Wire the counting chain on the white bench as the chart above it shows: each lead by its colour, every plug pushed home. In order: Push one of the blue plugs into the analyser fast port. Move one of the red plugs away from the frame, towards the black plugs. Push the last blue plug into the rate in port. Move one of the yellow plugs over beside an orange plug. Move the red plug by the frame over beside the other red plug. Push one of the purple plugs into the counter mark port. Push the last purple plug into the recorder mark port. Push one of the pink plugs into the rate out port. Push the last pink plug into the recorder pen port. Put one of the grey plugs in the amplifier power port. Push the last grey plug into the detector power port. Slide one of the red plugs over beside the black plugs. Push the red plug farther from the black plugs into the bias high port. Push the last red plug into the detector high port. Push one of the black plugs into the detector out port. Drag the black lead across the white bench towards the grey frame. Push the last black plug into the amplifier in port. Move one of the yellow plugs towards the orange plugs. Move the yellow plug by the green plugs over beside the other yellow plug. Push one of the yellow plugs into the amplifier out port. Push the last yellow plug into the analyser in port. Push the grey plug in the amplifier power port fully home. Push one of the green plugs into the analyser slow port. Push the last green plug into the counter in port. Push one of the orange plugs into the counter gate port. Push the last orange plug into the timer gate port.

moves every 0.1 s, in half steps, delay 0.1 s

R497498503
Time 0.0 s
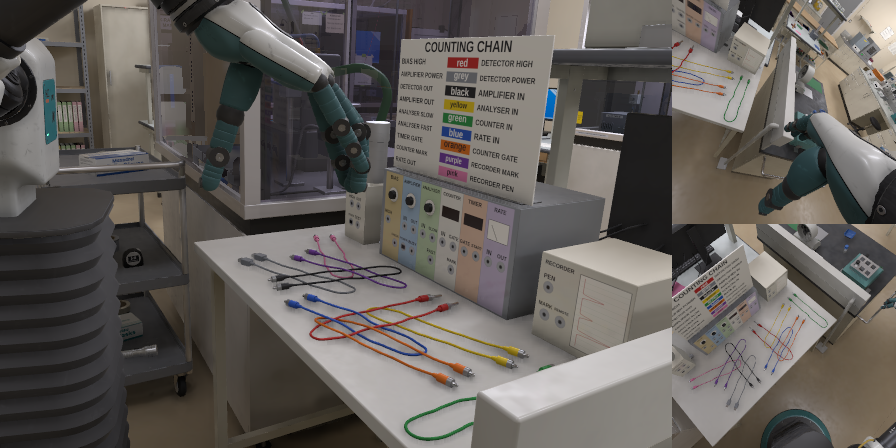C515 R488520373500600500597500523096t515488623i521606624m504606625r487607622l472604602e398509388

R497490503e501502502
R497476503e509496504
R495456504e517486508
R497446503e524482512
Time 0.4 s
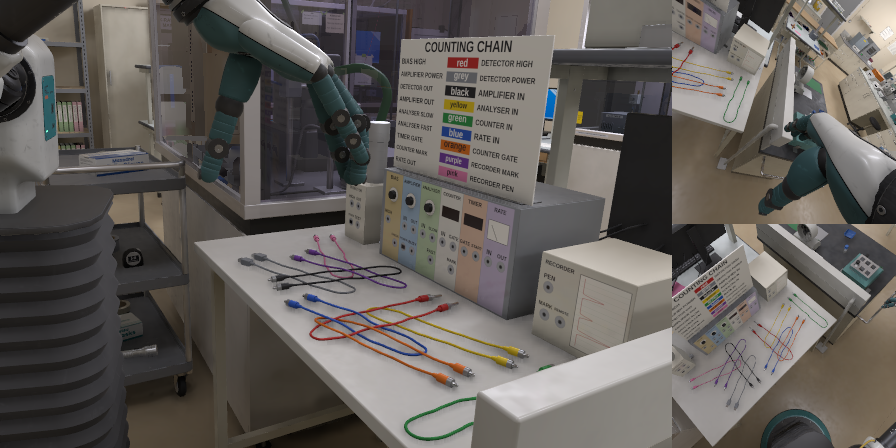C515 R488517373500600500597500523096t515488623i521606624m504606625r487607622l472604602e399509388

R497446503e527478515
R499456502e517470510
R501470504e508476506
Re505490503
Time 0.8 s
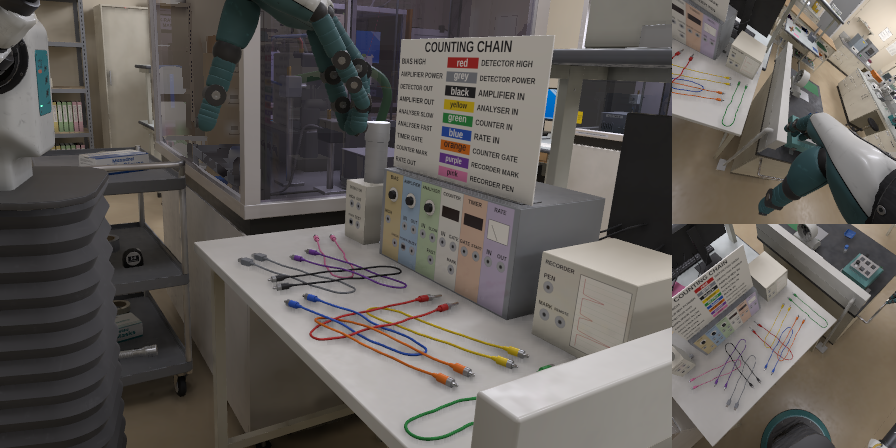C515 R488507373500600500597500523096t515488623i521606624m504606625r487607622l472604602e403503390

hold
hold
hold
hold
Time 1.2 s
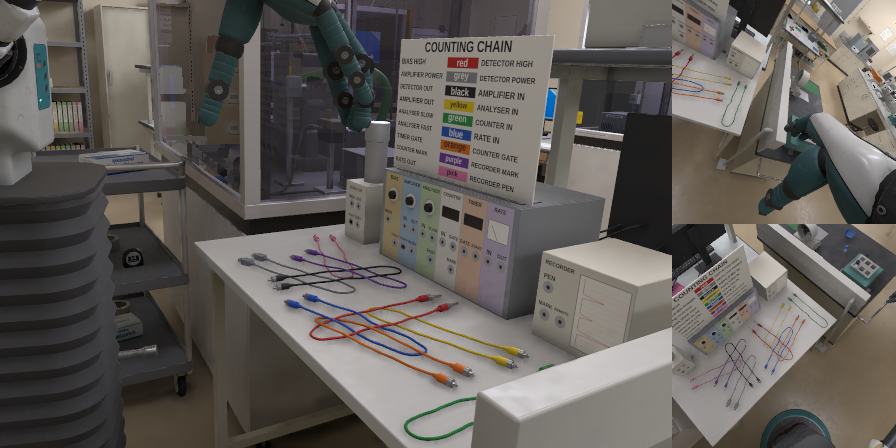C515 R488507373500600500597500523096t515488623i521606624m504606625r487607622l472604602e403502390

hold
Rm500498500
Ri498500500m500481499r500489501l500498501
Ri496500500m500456485r500458494l502476507
Ri495500500m502445462r502437467l506446496
Rm502459456r503449448l507439468
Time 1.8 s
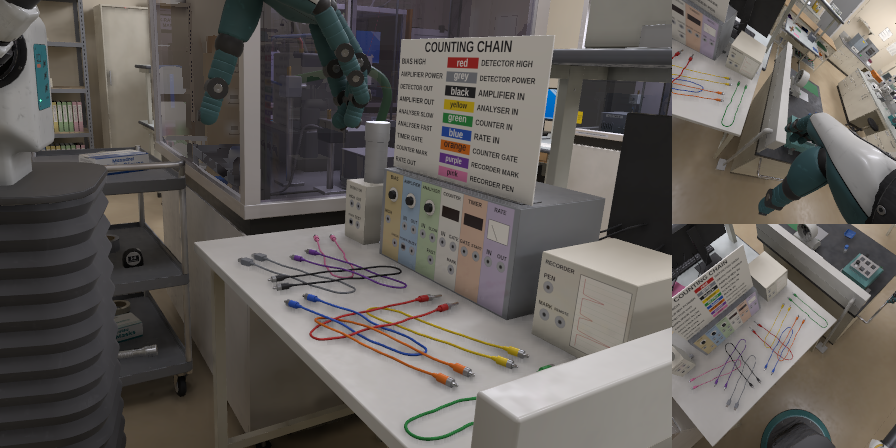C515 R488507373500600500597500523091t515488623i519606624m504584623r487590622l472598605e403502390

Ri498500500m502483469r502477457l505462455
Rl501489465
Rm500499494r500500495l500500486
Rt500501500i500499500m500500496r500501495l500501494
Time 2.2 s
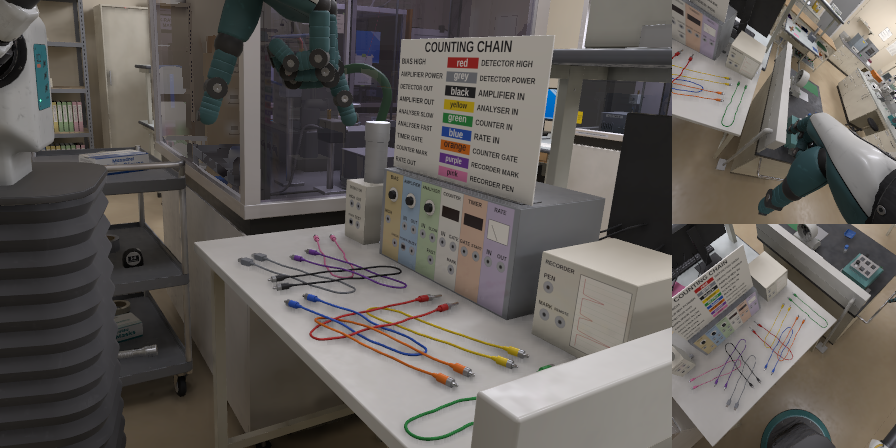C515 R488507373500600500597500523072t515488623i516605624m506544579r490539571l479538566e403502390

R498504509501498502500t500512501i500489501m500500497
R499514517501496504500t500514501i500488501
R499532532502494508500t500513499i500485495
R498548544504490513500t500511493i500486488
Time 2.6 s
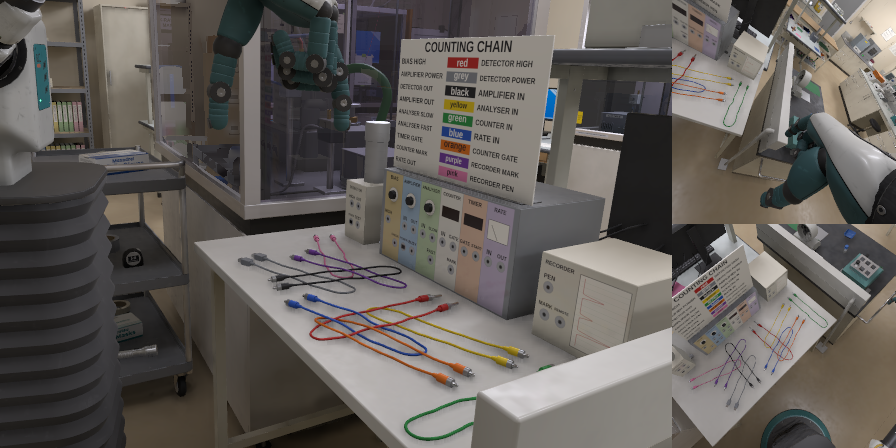C515 R488508375499600501597501524057t515498624i516595625m506544575r490540566l478539560e403502390

R496568559505488517500t500513485i500487483
R496584574508484519500t501511485i501490488
R491592578508484521500t501511489i501490494
R488592581510484520500t501509496i501496499
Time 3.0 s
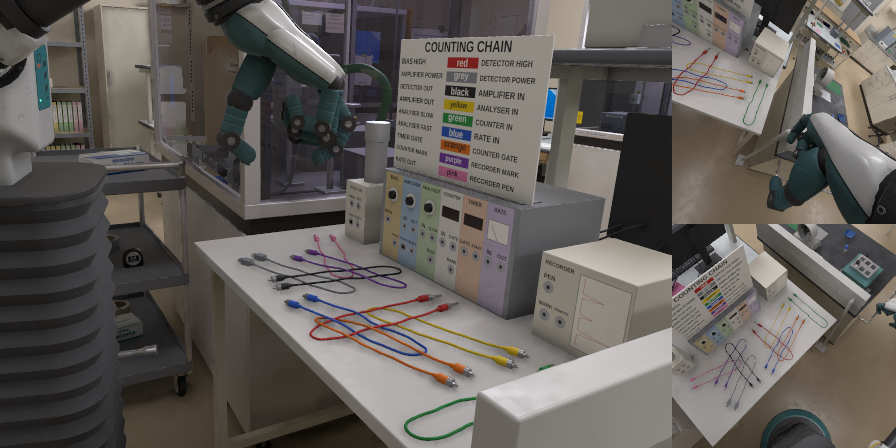C515 R488522385487599503594511532031t516514611i516577609m506544575r490540566l478539560e400504389

R486590579509486516500t500509497i501493498m500500498r500500498l501500498
R484592580510486514500t500503499i500496500m500500499r500500499l501500500
R479590577512488511500
R475592580512488511500m500500501r500500501
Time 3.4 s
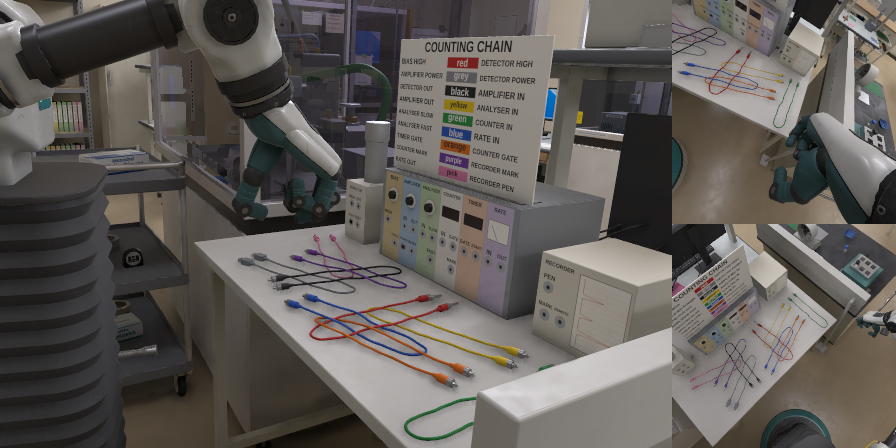C515 R485541401475596507588520543017t516524606i517569607m506544573r490540565l479539559e399508389

R472588577511488509500i500498500
R472588577512490507500t501508498i502491497m500500498r500500498l500500498
R468590576514492504500t500501500i500499500m500500501r501500500l500500499
R464590577515492502500t500501501i499503501m500500501r500500501
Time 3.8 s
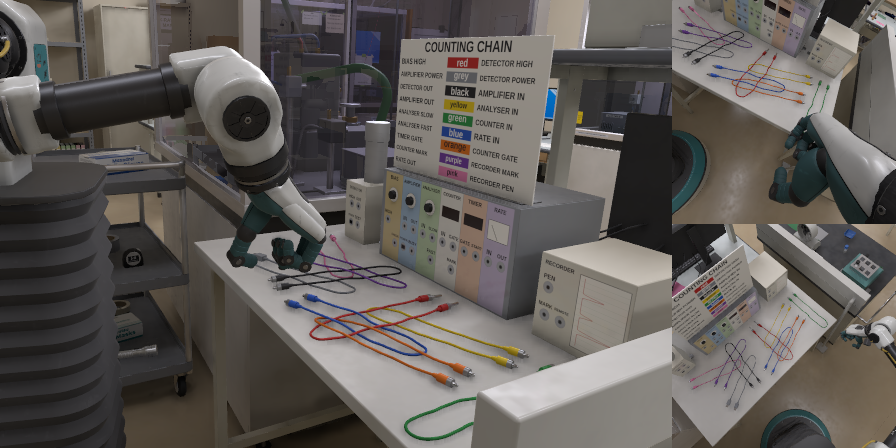C515 R480560417467594513583522552015t517524606i518566607m506544574r490540566l479539560e397515390

R461588574515492500500t500498501r500500501l500500501
R459586574515494500500
R456584577516494499500
R452580579518496497500
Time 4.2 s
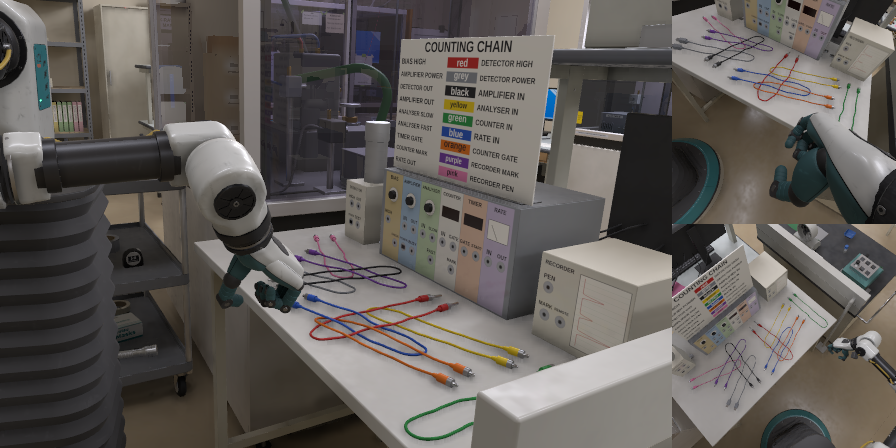C515 R472579433465591521579517558016t517525606i517569608m506544574r490540566l479539559e392525391

R451572575515498496500
R455560567513498496500
R463542552512498497500
R475526536510500497500
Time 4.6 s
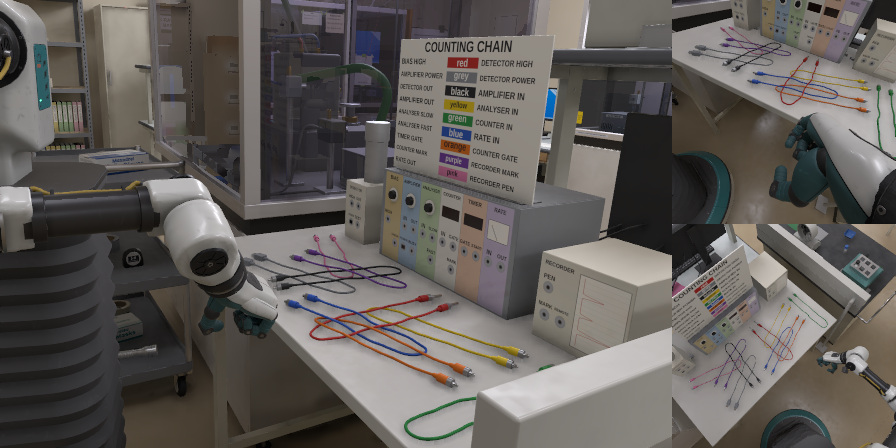C515 R463594448466589530578509562016t517525606i517569608m506544574r490540566l479539560e385537395

R485514521
R495504510502500499500
hold
hold
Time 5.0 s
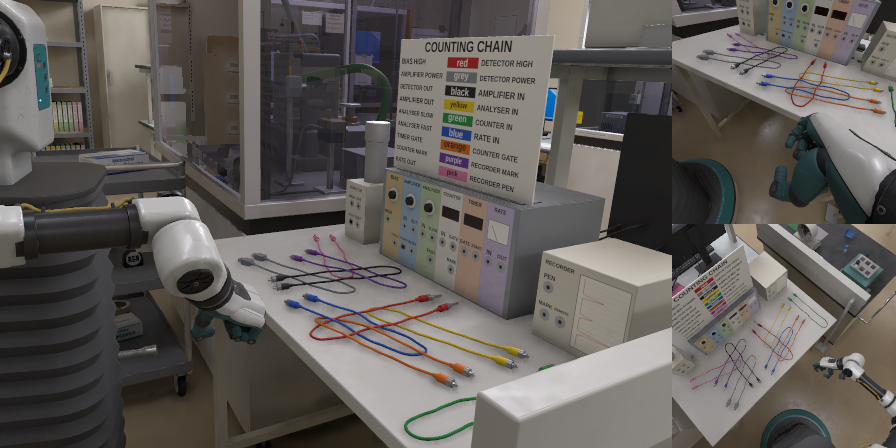C515 R459598453467588534578505562016t517525606i517569608m506544574r490540566l479539560e382540397

hold
hold
R499496502
R499494504
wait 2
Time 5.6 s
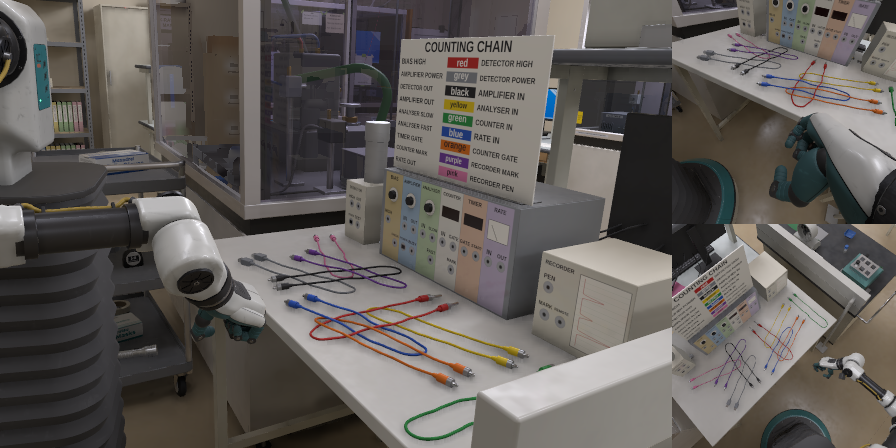C515 R459598453467588534578505562016t517525606i517569608m506544574r490540566l479539560e382540397

hold
B504501506
B513505520
B524511537
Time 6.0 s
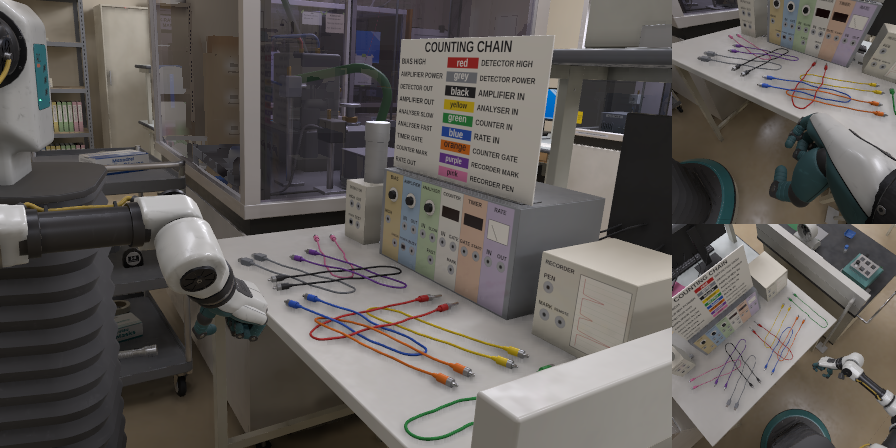C515 R460597455467588534577505563016t517525606i517569608m506544574r490540566l479539560e383540397

B533516551
B538518559
B539518561
B535516554
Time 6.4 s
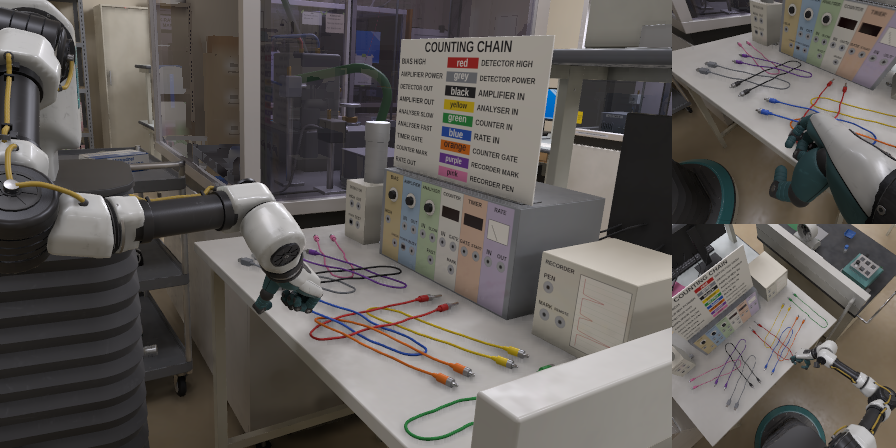C515 R481598483462588528567505574016t517525606i517569608m506544574r490540566l479539560e409542412

B525511539
B514506522
hold
hold
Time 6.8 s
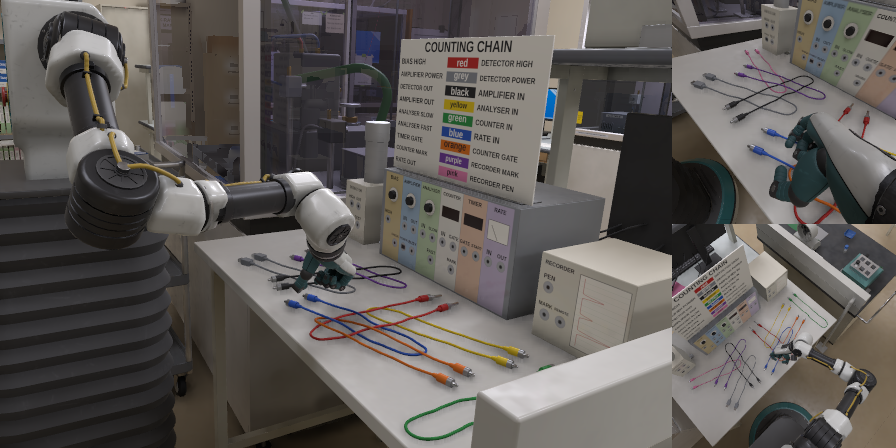C515 R491598502459588524559505581016t517525606i517569608m506544574r490540566l479539560e430539426

hold
hold
hold
hold
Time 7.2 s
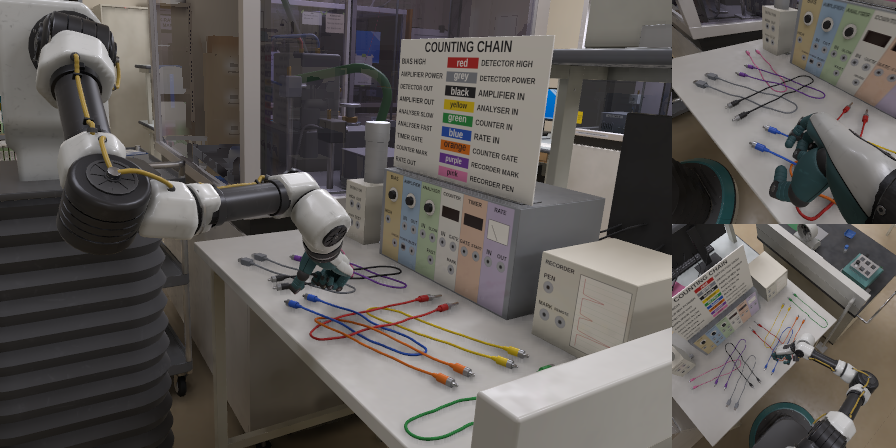C515 R490598500460588524559505580016t517525606i517569608m506544574r490540566l479539560e430540426

hold
hold
R496498501
R494504508502502501500
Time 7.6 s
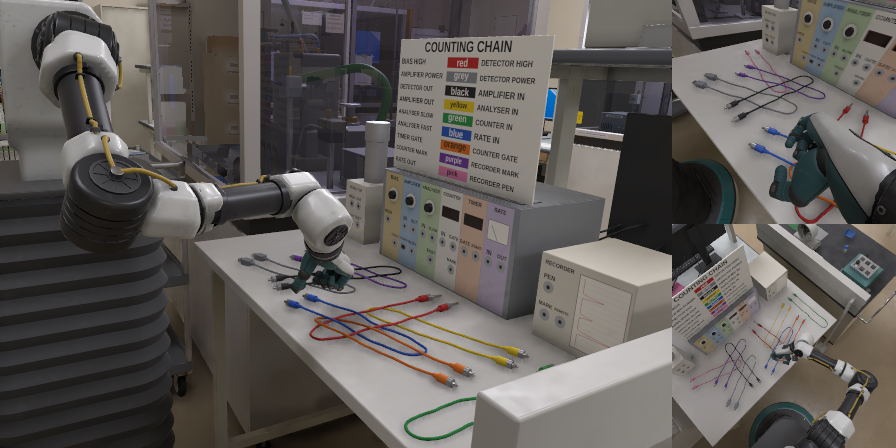C515 R490598501460588524559505581016t517525606i517569608m506544574r490540566l479539560e430540426

R490512515504506501500
R484520523507510502500
R478524525509510502500
R480524525509510504500
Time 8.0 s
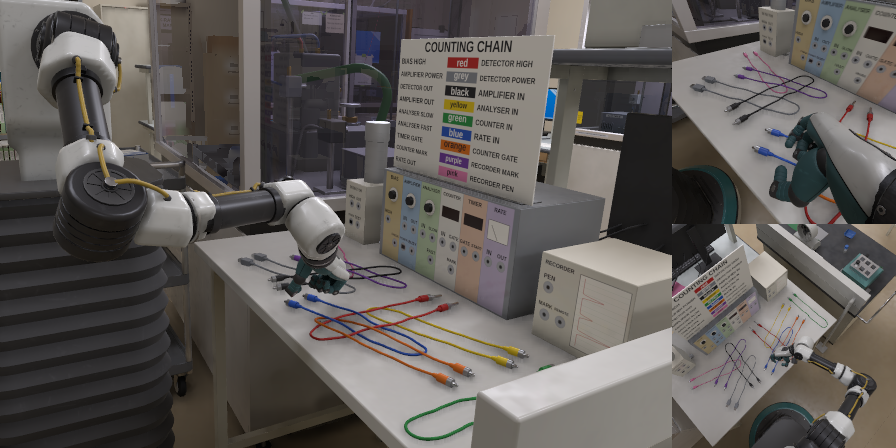C515 R488601504460587529563503578016t517525606i517569608m506544574r490540566l479539560e428543427

R485518519507508502500
R493508510504504501500
R497502505502502499500
R499498502
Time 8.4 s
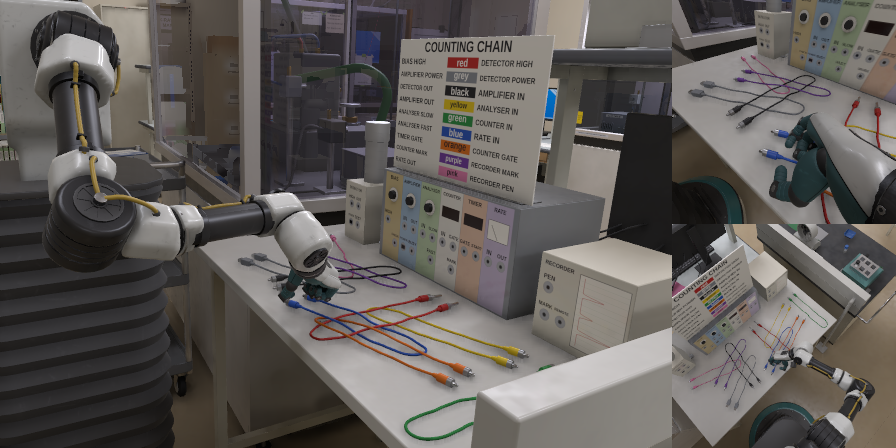C515 R485604507460585535566500575016t517525606i517569608m506544574r490540566l479539560e423548429

hold
hold
R496504509t500502500i500498499
R493514519t501504499i501495498m500500498r500500498l500500499
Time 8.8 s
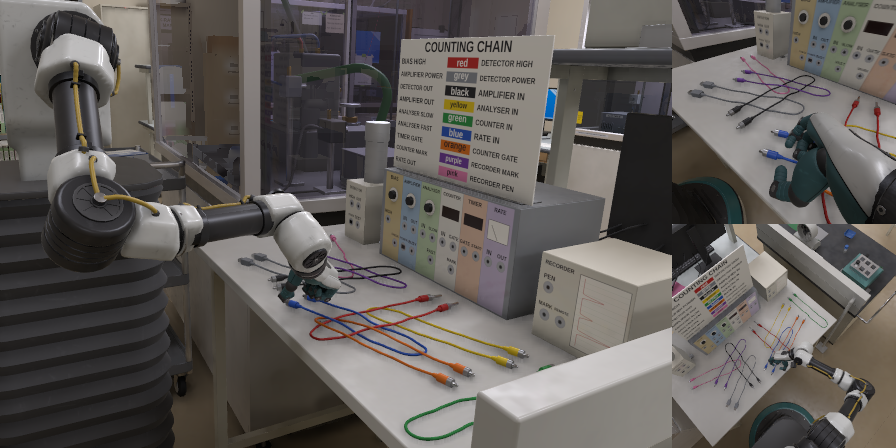C515 R485604507460585535566500575016t517525606i517569608m506544574r490540566l479539560e423548429

R490524530t500501499i500498499m500500499r499500500l501500500
R489530534t500503499i500497499m500500498r500500499l500500499
R489532528t500499501i500501501m500500501r500500501l500500501
R493530519
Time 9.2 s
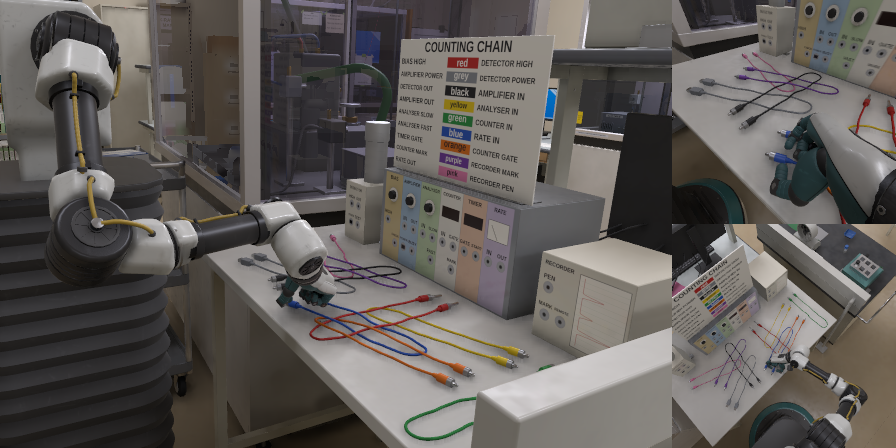C515 R483610513460585535566500575011t517528605i518565607m506544573r490540565l479539559e419556436

R496524507
R499516502
R501506502
Rm500500501
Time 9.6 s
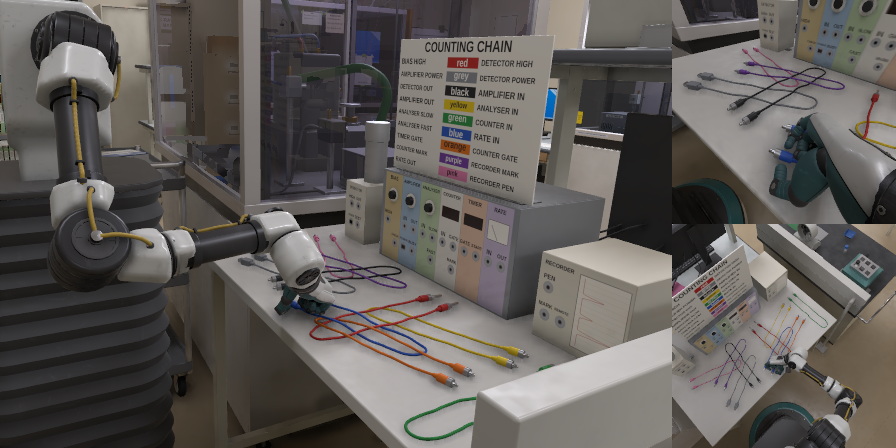C515 R483614514460585535566500575013t518527606i518567608m506544574r490540566l478539560e417561441

hold
Rt499505500i500495500
hold
Ri500495500
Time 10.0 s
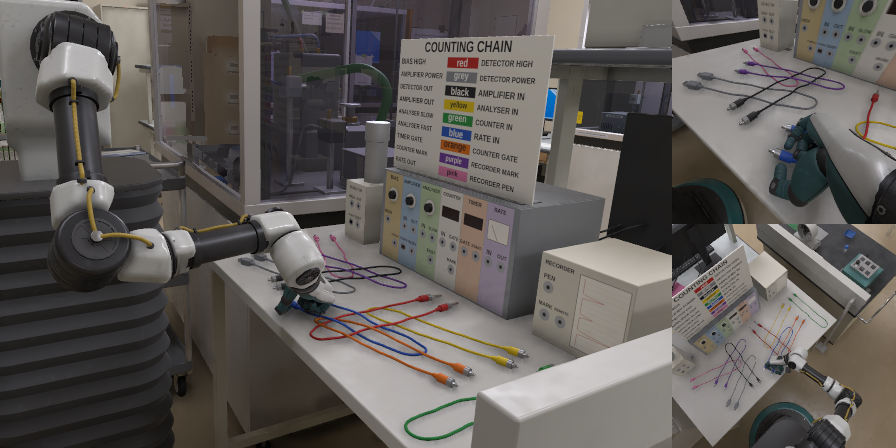C515 R483614514461585535566500575010t518529606i518564608m506543574r490540566l478539560e417561441

Ri501495500
Ri501495500
Rt500502500i501495500
Rt500503500i499500500
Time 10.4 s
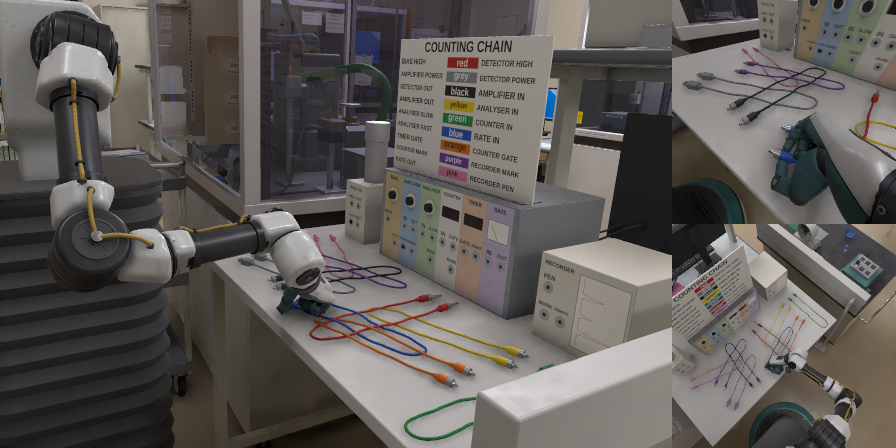C515 R483614514461585535566500575004t518532606i519559608m506543574r490540566l478539560e417561441

Rt500503499i500497499l501500499
Rt500509496i501491495m500500498r500500497l501500497
Rt501514492i503485491m500500497
Rt501515492i503485491m500500497r500500497l501500497
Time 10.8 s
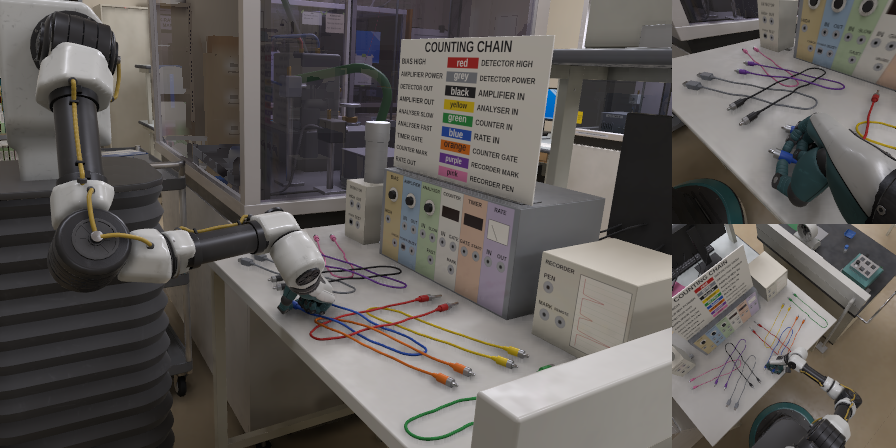C515 R483614514461585535566500575002t518534606i518557607m506544573r490540564l479539558e417561441

Rt501515492i503485492m500500497r500500497l501500497
Rm500500497
Rm500500497r500500497l500500498
Rt502515492i503485491m500500497r500500497l500500498
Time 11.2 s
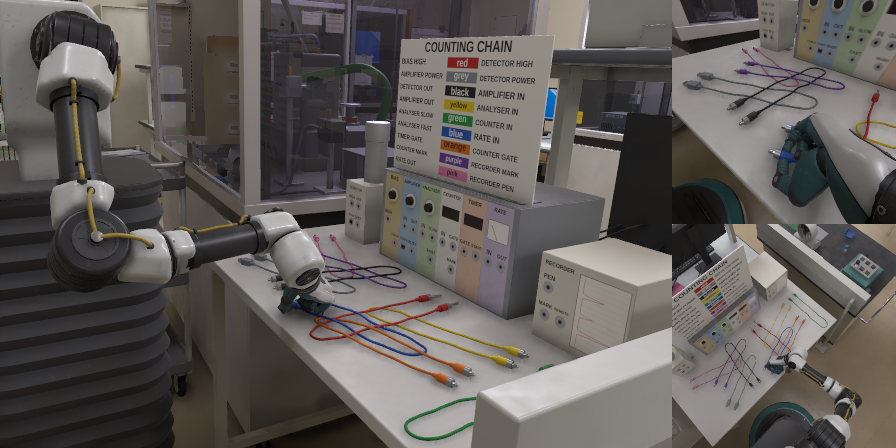C515 R483614514461585535566500575001t518535605i519557607m506544569r490540561l479539555e417561441

hold
Rm500500497r500501498l500501498
hold
R500498500
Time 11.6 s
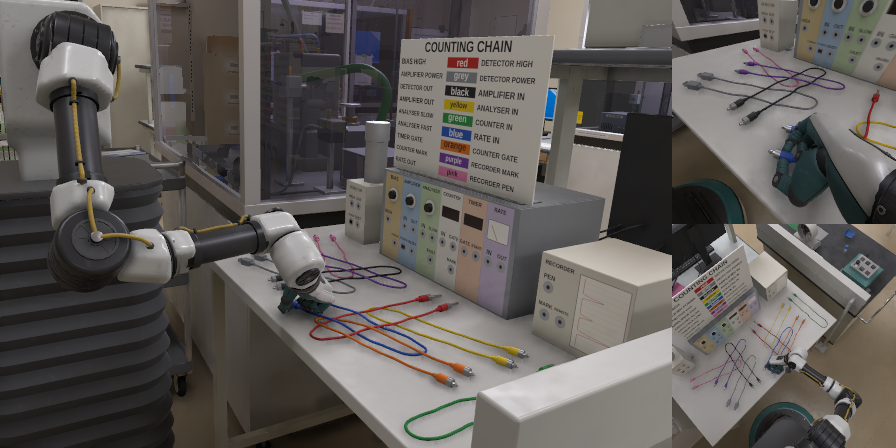C515 R483614514461585535566500575001t518535605i519557607m506544565r490540558l479540552e417561441

R500492500t501514493i503486492m500501498r500501499l500501499
R501478498t501513494i503487493
R505458496t501509496i502490495r499501499l500501499
R507436496t500505498i501493497m500501499r499501499l500501499
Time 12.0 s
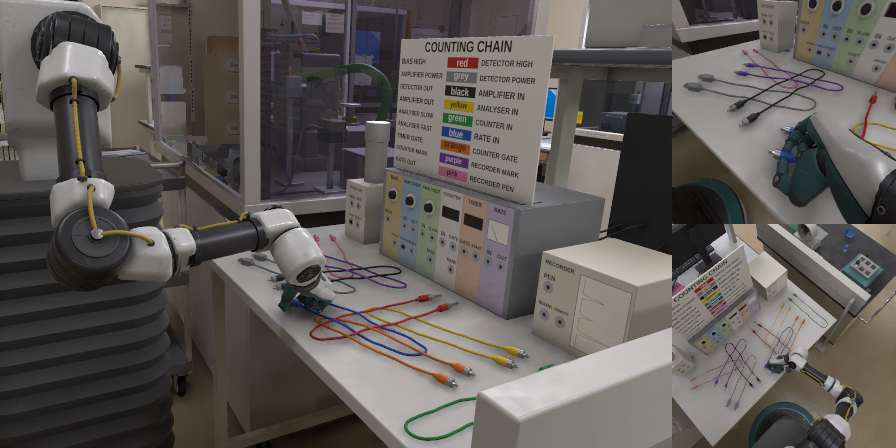C515 R483612514460585535566500575001t518535606i518557608m506545563r490541557l478541551e417560440

R509418495
R515410500499504504500r500501499
R521408508499510511500r500501499
R536418523499520517500
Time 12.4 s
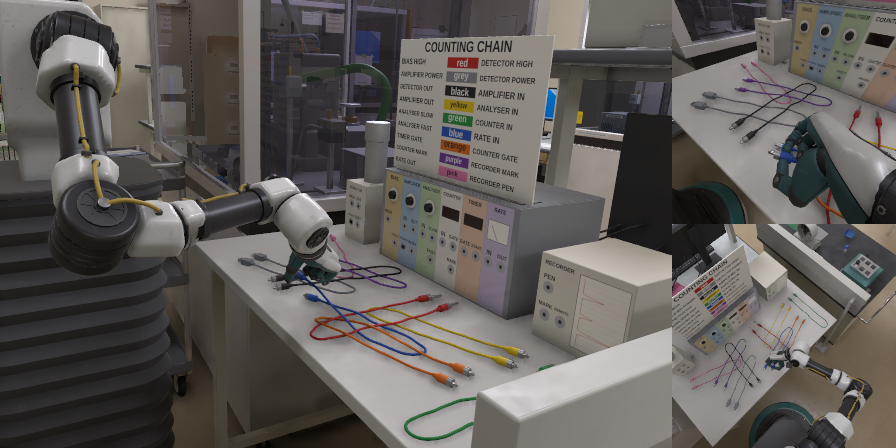C515 R486596513460584536568501574002t517534606i518557608m506545562r490542556l478542551e424550431

R553430532500532523500
R568446541501542525500
R576460547501548527500t501506497
R582472551502554529500t502508496i502492495
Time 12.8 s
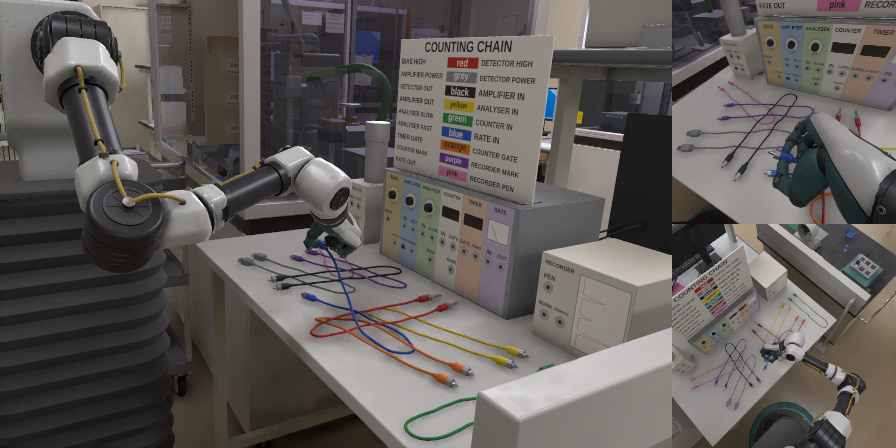C515 R497583519457578546582513556002t517534606i518557608m506545562r490543556l478542551e431550435

R582484551503556526500t502509496i502490495
R577498549503556524500t501510495i502489494
R572508546500558523500t501511494i502488493
R565516544498558523500t502513494
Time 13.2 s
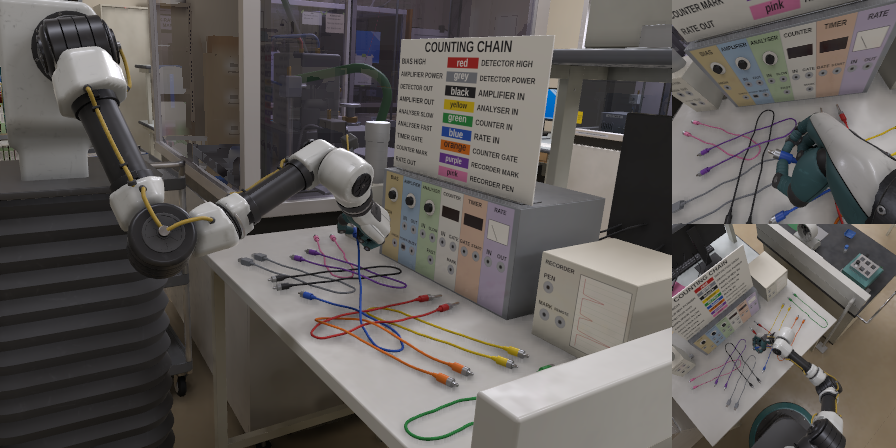C515 R514581530464568563593529522002t518534606i518557608m506545562r490543556l478542551e437562457

R559524539498558521500t502512494
R554530536495558520500i503488492
R551536533493560519500
R549542534492560517500
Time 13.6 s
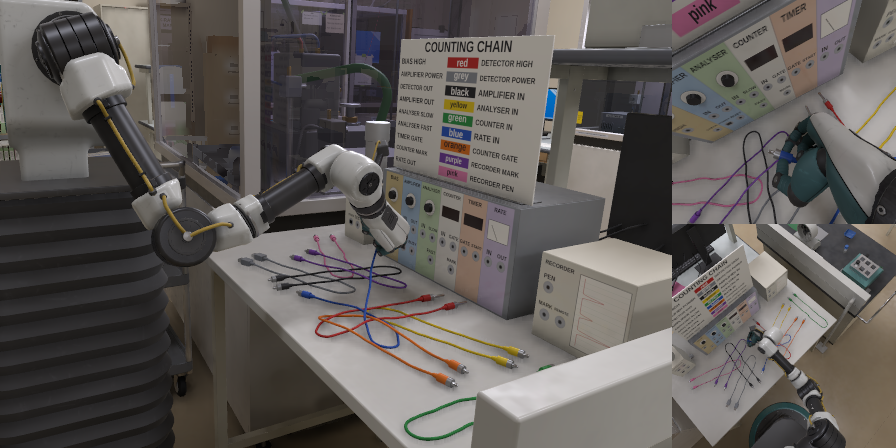C515 R527586538481565574589544484002t518534606i518557608m506545562r490543556l478542551e439567479

R548548536489562514500
R545550539486562510500
R541548542484562509500
R537542541483556505500
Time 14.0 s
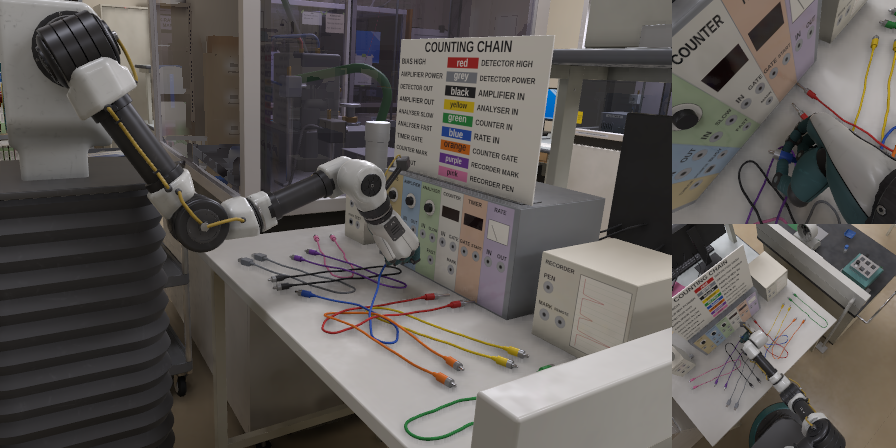C515 R538596545506569572569550447002t518534606i518557608m506545562r490543556l478542551e440567500

R531534541484548501500
R520524534485538498500
R511514524489526497500
R506504513493516498500t501511495i502489494
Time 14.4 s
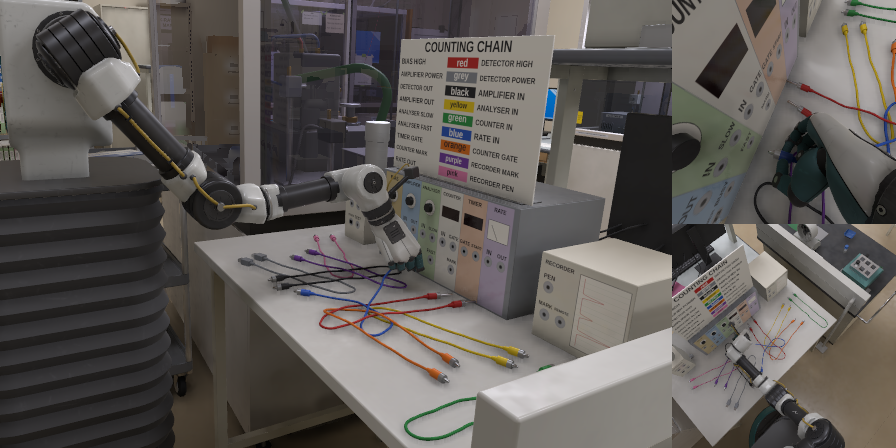C515 R545602552525576560548544424002t518534606i519557608m506545562r490543556l478542551e443560516

R502500506t500507497i501493496r500501500
Rt500505498i501494497
hold
hold
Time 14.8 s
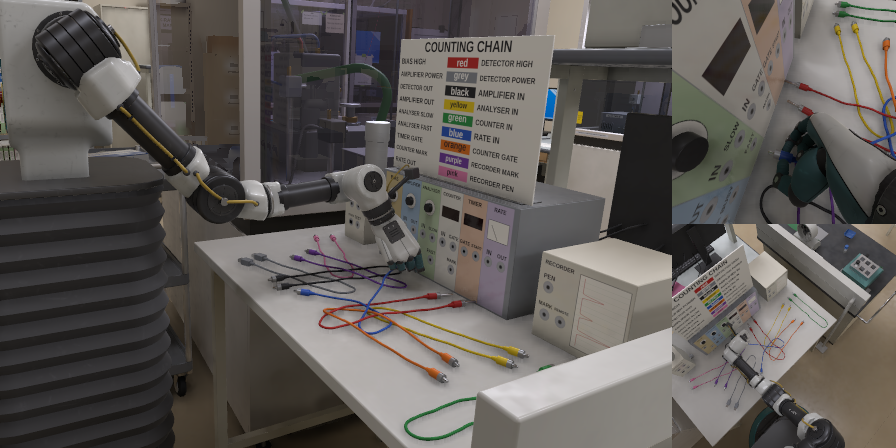C515 R546603553529577557544542421002t517534606i518558608m506545562r490543556l478542551e444558519

hold
hold
R496496499
hold
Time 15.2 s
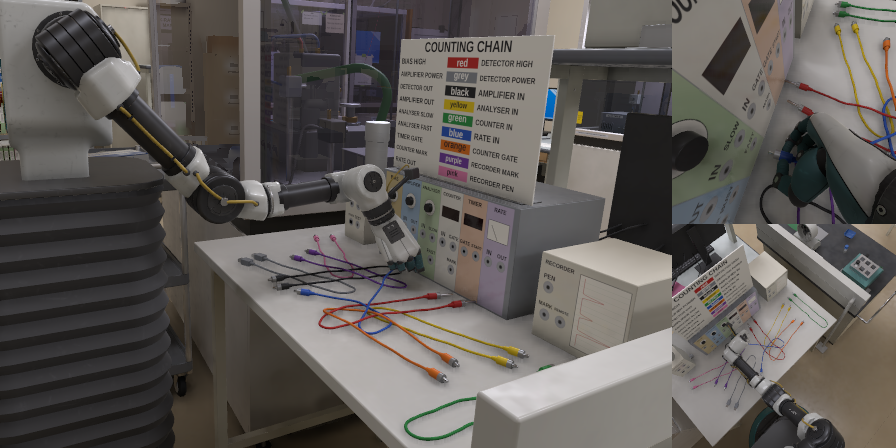C515 R546603553529577557544542421002t517534606i518558608m506545562r490543556l478542551e444558519

hold
hold
hold
hold
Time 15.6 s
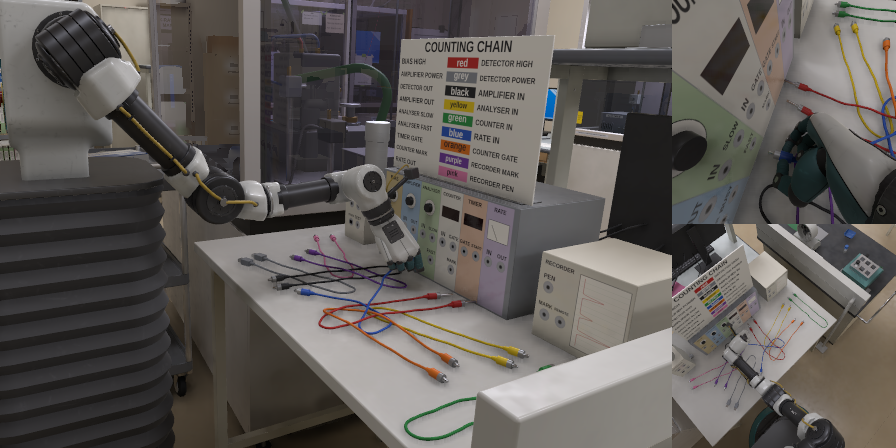C515 R546603553528577557544542421002t517534606i518558608m506545562r490543556l478542551e444558519

hold
R512500505498506501500
R525504507499512502500
R528500511501512502500
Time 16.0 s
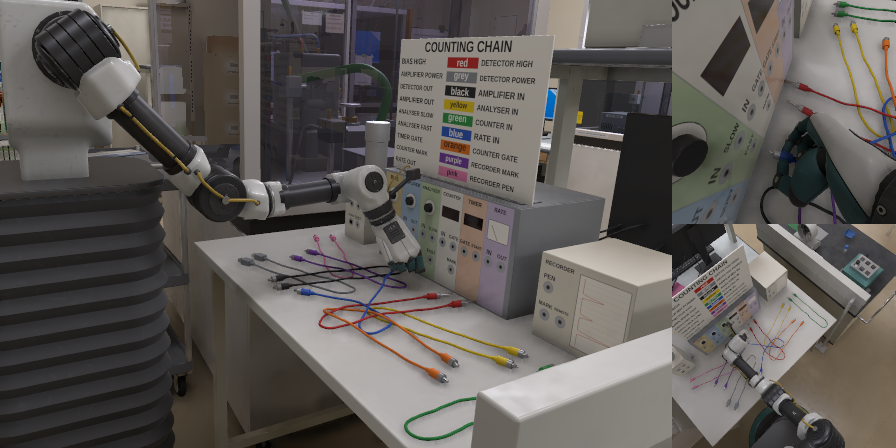C515 R547604553529577556542542420002t517534606i518558608m506545562r490543556l478542551e445558520

R519498509500506500500
R510496507
R506496505
R503494503
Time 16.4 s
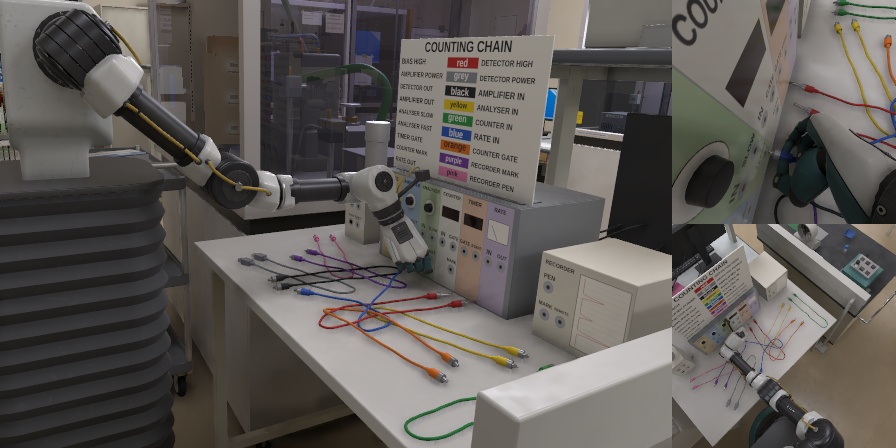C515 R552604555531578555539542418002t517534606i518558608m506545562r490543556l478542551e450552522

R503496503
R504494505
R504494505
R504492505
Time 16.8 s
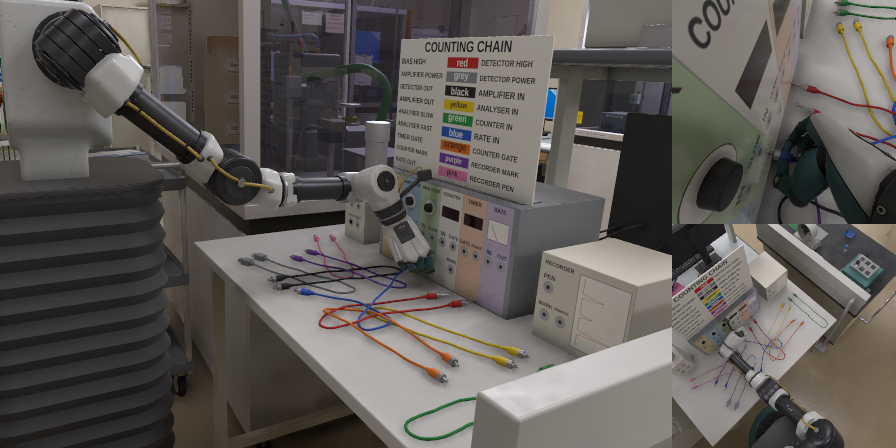C515 R553604555531578555539542418002t517534606i518558608m506545562r490543556l478542551e451550523

R506492505t502506497i502492496
Rt502508497i502491496
Rt502509496i502490495
Rt502510495i501489494
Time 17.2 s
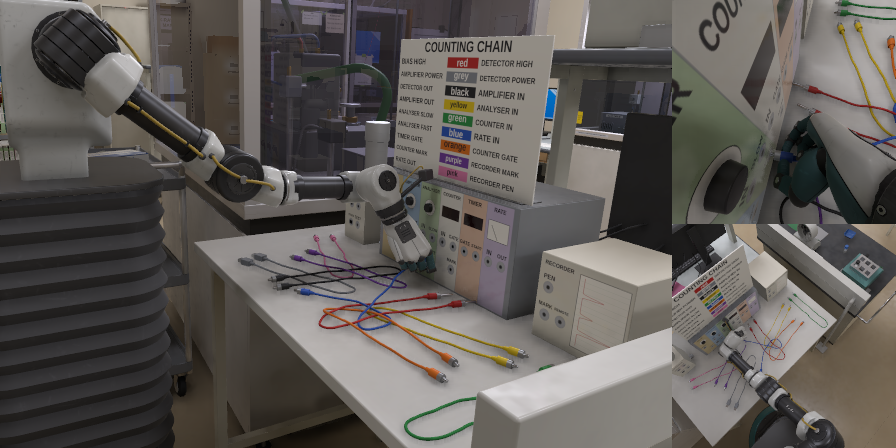C515 R553604555531578555538542418002t516534606i519558608m506545562r490543556l478542551e452549523

Rt503511495i502488493
R501492504t503512494i503487493
Ri502487492
hold
Ri502487493
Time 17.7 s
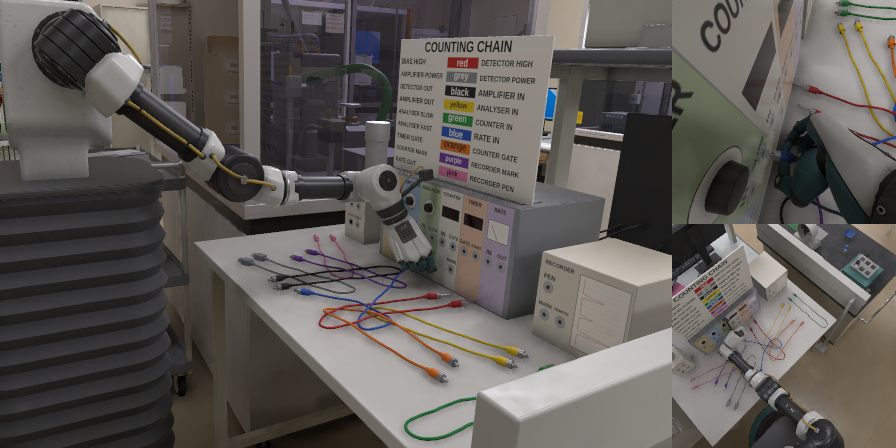C515 R553604556531578555539542418002t515534606i519557608m506545562r490543556l478542551e453549523

hold
Rt504515492i501485491m500500501
R502490508t505520488i503480487
Rt505521487i504480486
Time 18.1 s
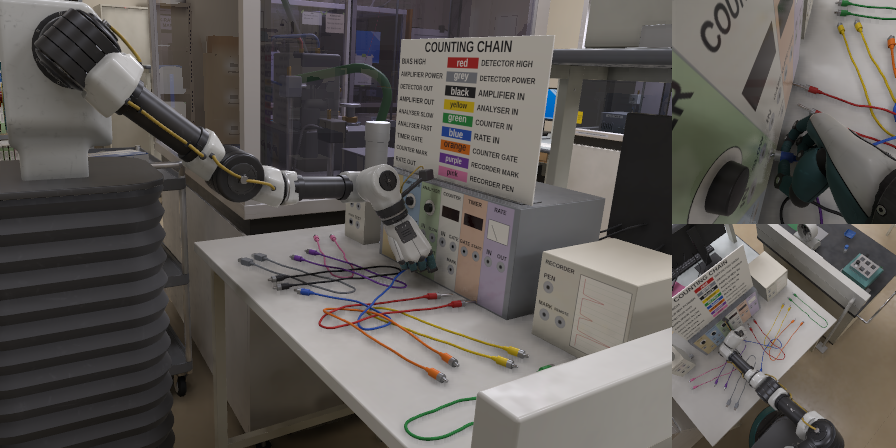C515 R553604555531578555538542418001t515535606i520557608m506545562r490543556l478542551e453549523

R502490508i504480486
hold
hold
hold
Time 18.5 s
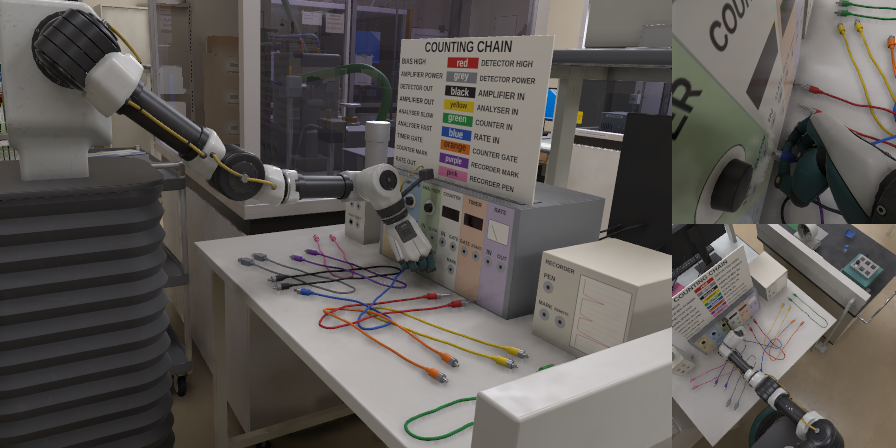C515 R554604556531578555538542418001t515535606i519557608m506545563r490543556l478542551e453548524

hold
hold
R504490507
R507490508
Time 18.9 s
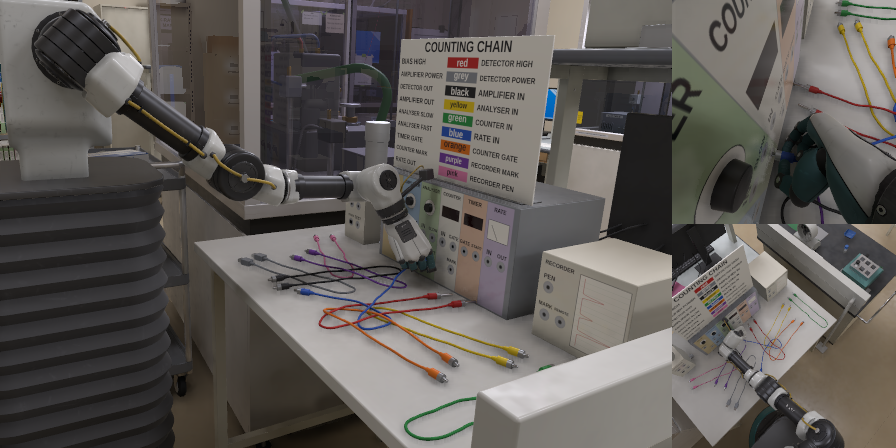C515 R554604556531578555538542418001t515535606i519557608m506545563r490543556l478542551e453548524

R509490510
R510490512
R510488512
R510488514
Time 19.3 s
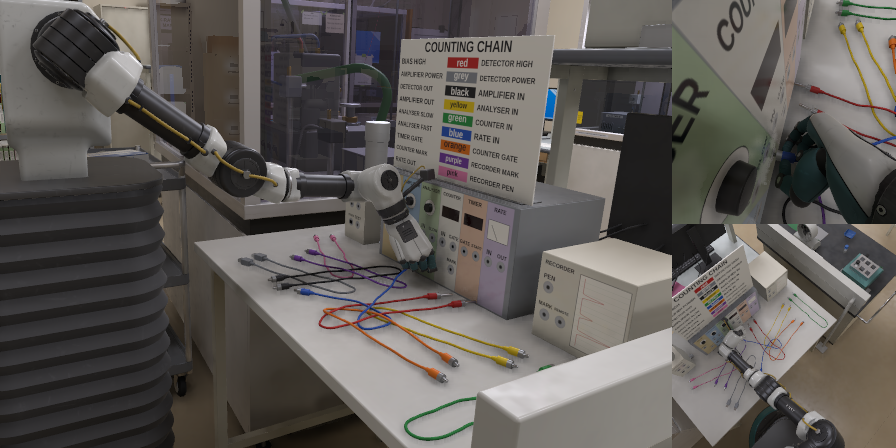C515 R554604556531578554538542418001t514535605i519557608m506545563r490543556l478542551e454547524

R513488515
R513486515
R513488515
R513486515
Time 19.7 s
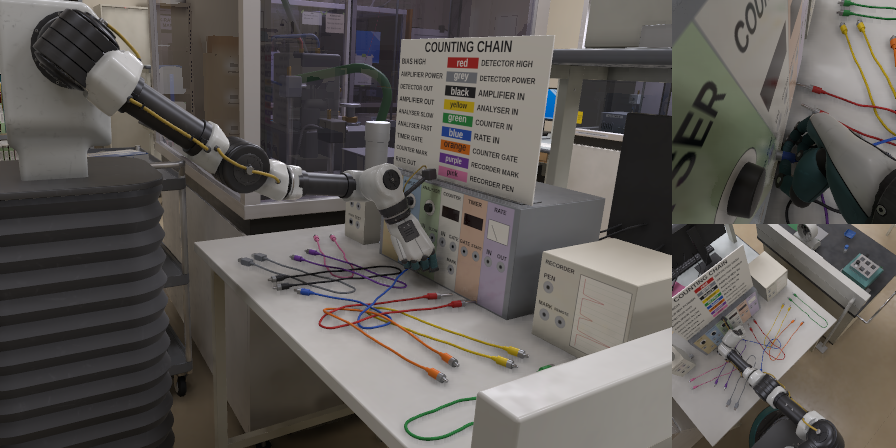C515 R555604557531578554538542418001t514535605i519557608m506545563r490543556l478542551e455545525

hold
hold
hold
R502492506499498498500
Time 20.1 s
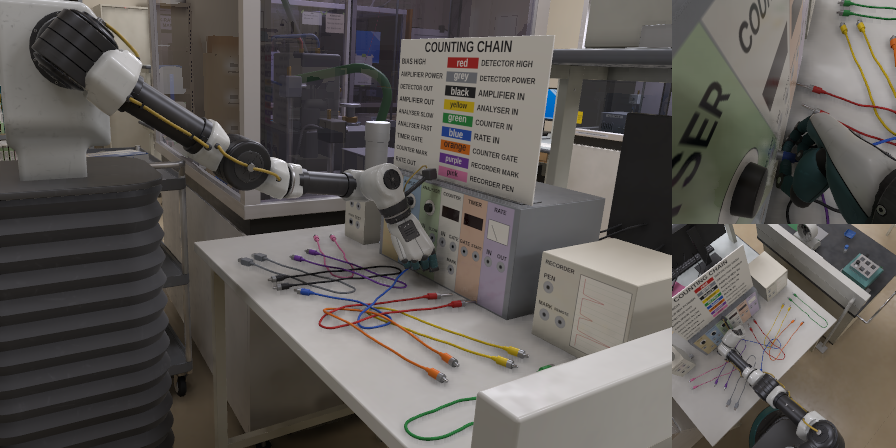C515 R555604557531578554538542418001t514536605i519557608m506545563r490543556l478542551e456543525

R494496500500500500500t506520489i504480487
R494496500t505514493i503486491m500499502r500499502l500499501
Rt503503498i500499497m500498507r500499504l501498505
R494496502t503494501i499508500m500500508r500496507l501498508
